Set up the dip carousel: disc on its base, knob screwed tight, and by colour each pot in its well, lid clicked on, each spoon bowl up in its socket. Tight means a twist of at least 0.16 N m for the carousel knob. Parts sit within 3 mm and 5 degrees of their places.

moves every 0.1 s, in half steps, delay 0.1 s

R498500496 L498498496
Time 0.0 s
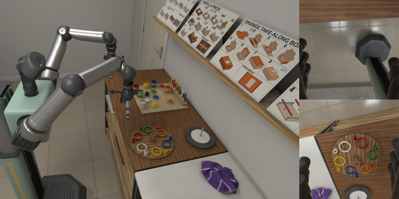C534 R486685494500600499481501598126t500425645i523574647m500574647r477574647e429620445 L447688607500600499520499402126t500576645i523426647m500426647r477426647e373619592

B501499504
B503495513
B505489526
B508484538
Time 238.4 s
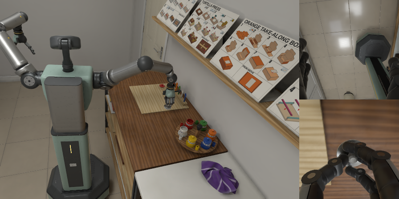C534 R564737582502600492538492408012t500491645i523499645m500520647r477499644e507635544 L266688648501600500599499516126t500576645i523426647m500426647r477426647e277619574

R551490399500518498500
R549490397498518500500
R547490399498516500500t500507497i500499500m500488496r500499500
R547490399500516498500e511520491
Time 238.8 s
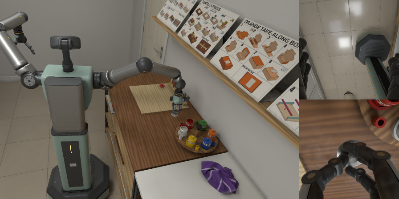C534 R575736560501600492525492404012t500491645i523499645m500520647r477499644e507636541 L266688648501600500599499516126t500576645i523426647m500426647r477426647e277619574

R543492398500518498500
R541492400500518498500
R536490414498514498500
R526492435498510500500
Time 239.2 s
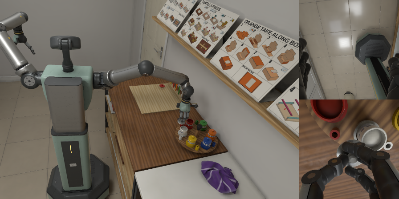C534 R585734538500600492512492401012t500491645i523498645m500520647r477498644e510640540 L266688648501600500599499516126t500576645i523426647m500426647r477426647e277619574

R514494461500506500500
R504496484500504498500
hold
hold
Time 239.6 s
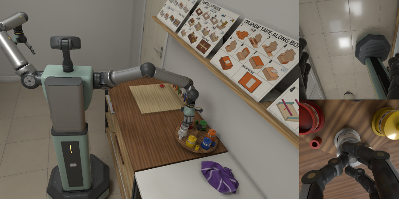C534 R590733529500600492507492401012t500491645i523498645m500520647r477498644e512643541 L266687648500600500599500516126t500576645i523426647m500426647r477426647e277619574

R498498498
R498506498
R498520500502500500500
R496524502
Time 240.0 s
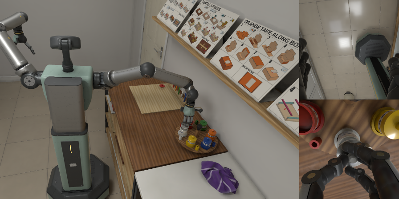C534 R589734529500600492506492401012t500491645i523498645m500520647r477498644e512643541 L266688648501600500599499516126t500576645i523426647m500426647r477426647e277619574

R496520500
R498514498
R498512498
R498510498
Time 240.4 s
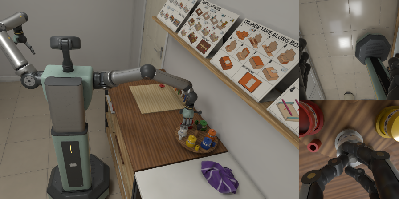C534 R589739530500600492506492400012t500491645i523498645m500520647r477498644e513645539 L266688648500600500599500516126t500576645i523426647m500426647r477426647e277619574

R498510498
R498514498
R500518498
hold
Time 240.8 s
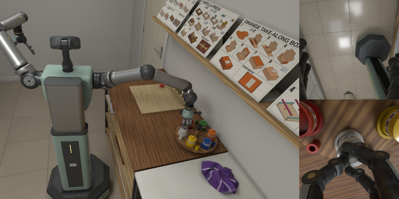C534 R589740530501600493506493400012t500491644i523498645m500521647r477498644e513646539 L266688648501600500599499516126t500576645i523426647m500426647r477426647e277619574

R500518496t500508496m500490498
R500514496
R500506498
R500498498
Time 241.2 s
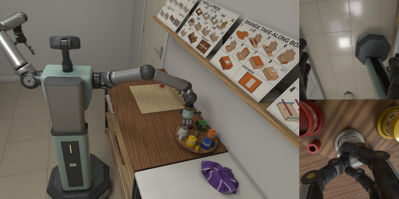C534 R589740530501600493506493400012t500492644i523498645m500521647r477498644e513646539 L265688648501600500599499516126t500576645i523426647m500426647r477426647e277619574

R500492498
R498490498
R498490498
hold
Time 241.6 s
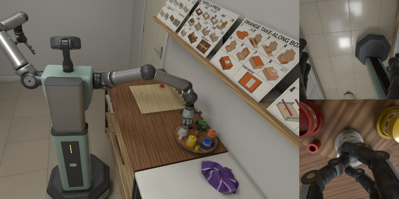C534 R589739530500600492506492400012t500492644i523498645m500521648r477498644e513645539 L266687648500600500599500516126t500576645i523426647m500426647r477426647e277619574

hold
hold
hold
R498500498
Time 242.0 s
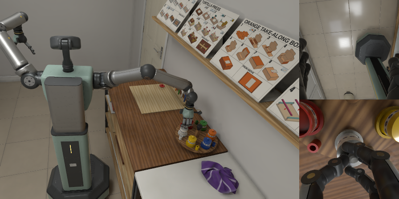C534 R589739530500600492506492400012t500492644i523498645m500521648r477498644e513645540 L266688648500600500599500516126t500576645i523426647m500426647r477426647e277619574

R496504498t500506498m500492498
Rt500502499m500497499
R498500498t500499500m500501500
Ri500501500r500501500
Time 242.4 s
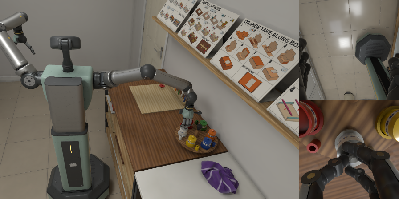C534 R589739530501600492506492401013t500491644i523498645m500522648r477498644e513645539 L266688648500600500599499516126t500576645i523426647m500426647r477426647e277619574

Rt500499500i500502500m500501500r500502500
R498496498m500501500
R498490498t500497499i500504500m500503499r500504500
R498474496t500492500i500510501m500505500r500510501
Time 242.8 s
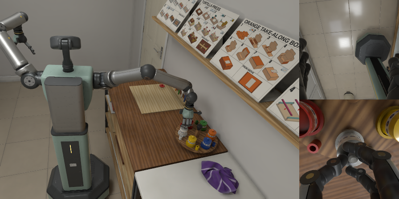C534 R589739530500600492506492401016t500489645i523500645m500523648r477500644e513645539 L266688648500600500599500516126t500576645i523426647m500426647r477426647e277619574

R498458496t500488500i500517502m500507499r500518502e495488507
R498454498t500488501i500518502m500508500r500519502
R498458500t500493500i500514501m500504499
R498454498t500496500m500501499
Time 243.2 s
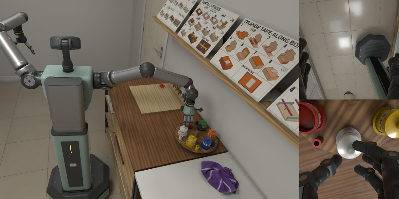C534 R589731530501600492506492401035t500478645i523517647m500530647r477517646e512643541 L266688648500600500599500516126t500576645i523426647m500426647r477426647e277619574

R498450498m500498499r500503500
R498466498m500498500r500502500
Rm500497500
Rm500497500
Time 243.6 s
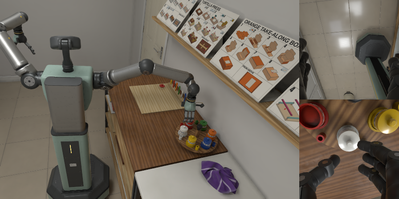C534 R589723530501600492506492400036t500476645i523522647m500529646r477522646e510639544 L266688648500600500599500516126t500576645i523426647m500426647r477426647e277619574

Rm500497500
Rm500497500 B501500500
Rm500497500 B509501499
Rm500497500 B523503498
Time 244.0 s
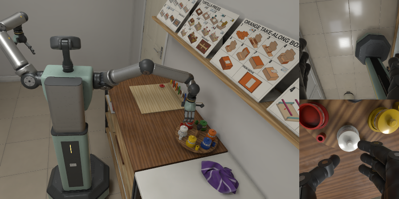C534 R589723530500600493506493400032t500476645i523522647m500526646r477523646e510639544 L266687648500600500599500516126t500576645i523426647m500426647r477426647e277619575

Rm500497500 B534505497
B536506497
B528504498
hold
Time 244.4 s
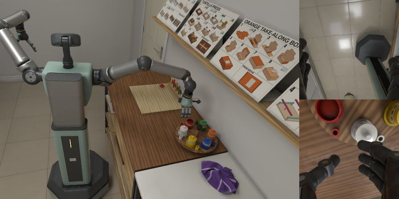C534 R584723543500600492506492400029t500476645i523522647m500523646r477523646e507639555 L262688664501600500599499515126t500576645i523426647m500426647r477426647e274620588

hold
hold
hold
hold
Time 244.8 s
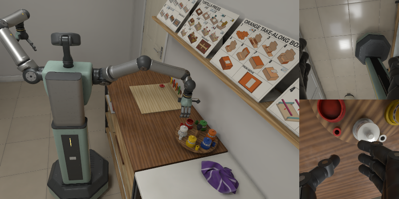C534 R585724541500600493505493400029t500476645i523522647m500522646r477523646e506639558 L263686662500600501599500515126t500576645i523426647m500426647r477426647e273619589

hold
hold
hold
hold
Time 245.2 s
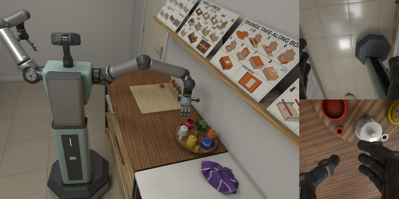C534 R584723544500600492505492400029t500476645i523522647m500522646r477523646e506639558 L262688665501600500599499515126t500576645i523426647m500426647r477426647e273619590

hold
R496500518500496500500t500501500i500499500m500499500r500499500
R492502541500490500500t500503500i500498500
R486506566500484500500t500501500i500499500
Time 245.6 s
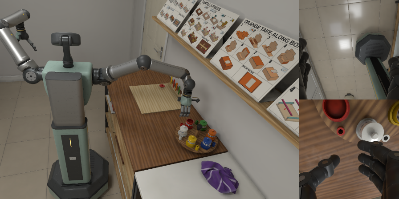C534 R584724546500600492508492401028t500476645i523522647m500522646r477522646e506639558 L263687664500600500599500515126t500576645i523426647m500426647r477426647e273619590

R484508584502482500500t500502500i500499500m500499500r500499500
R483510594502478500500t500499500i500501500
R483512596502476500500
R483514600502476502500e504498522
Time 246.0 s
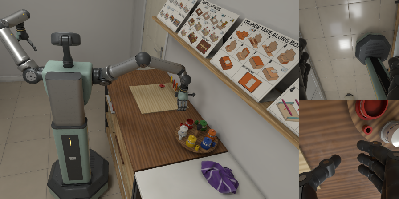C534 R581726564502600493523493403026t500477645i523521647m500521646r477521646e504635560 L262688664500600500599500515126t500576645i523426647m500426647r477426647e273619590

R483512602500476502500m500501500e508502525
R483512602500476500500
R483512600502478500500
R481514598502478502500
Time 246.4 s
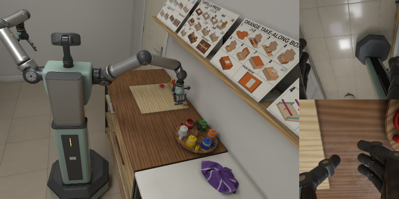C534 R578729587502600493540493409027t500476645i523522647m500522646r477521646e505635566 L263688664500600500599500515126t500576645i523426647m500426647r477426647e273619590

R481512598502476500500
R483512598502476500500
R483512600502476500500
R481512600502478500500
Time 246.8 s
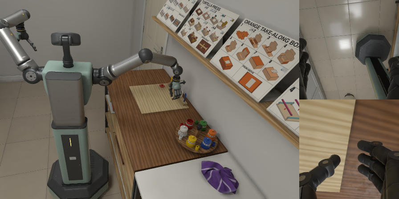C534 R575732609503600494556494417028t500476645i523522647m500522646r477521646e508635575 L262688664500600500599500515126t500576645i523426647m500426647r477426647e273619590

R481512600502478500500e513516553
R483512600500476500500e514520559
R483512598500476500500
R483512600502476500500
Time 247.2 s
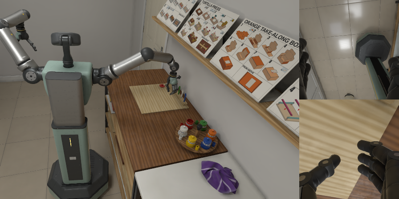C534 R571735632504600495569494428028t500476645i523522647m500522646r477521646e510638588 L262688664500600500599500515126t500576645i523426647m500426647r477426647e273619590

R481512598502476500500
R481512600502476500500
R483510598502478500500
R483512598502476500500
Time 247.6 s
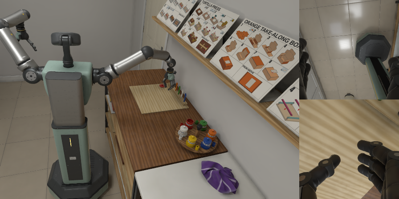C534 R568739655504600496581494442028t500476645i523522647m500522646r477521646e510642604 L262688664500600500599500515126t500576645i523426647m500426647r477426647e273619590

R481512598500476500500
R481512600500476500500
R481512598502478500500
R483516594502478500500
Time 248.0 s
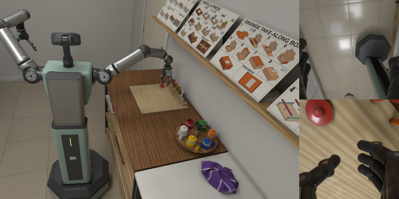C534 R564742677505600496590494457028t500476645i523522647m500522646r477521646e506648623 L262688664500600500599500515126t500576645i523426647m500426647r477426647e273619590

R486518588502478498500
R488520563502484498500
R492516539502490500500
R496508516
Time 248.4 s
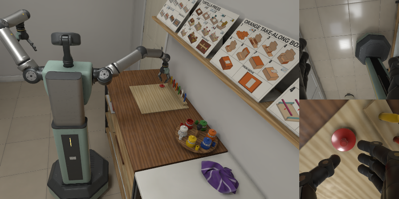C534 R562746694506600497595494470028t500476645i523522647m500522646r477521646e500656637 L262688664500600500599500515126t500576645i523426647m500426647r477426647e273619590

hold
R498498498
hold
hold
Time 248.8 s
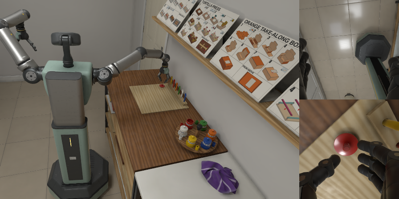C534 R562747695506600498596494471028t500476645i523522647m500522646r477521646e500659639 L262687664500600500599499515126t500576645i523426647m500426647r477426647e273619590

R496510498
R494524499t500501500i500498500m500499500r500499500
R494536497t500504500i500495500m500496500r500496500
R496540496500500498500r500496500
